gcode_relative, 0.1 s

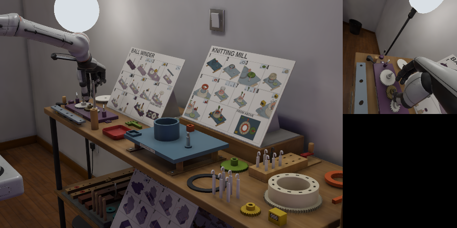R 597 182 84, 3 4 -100, 68 73 5, 36, tips 21 38 177, 33 95 178, 9 95 178, -14 57 94, -30 55 84. Base. Camera -295 -1748 638, 54 79 -30, 82 -57 -2

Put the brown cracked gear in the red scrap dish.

G91 G1 X0.6 Y-0.7 Z-1.4 A0.1 B0.1 C0.2 S36.4
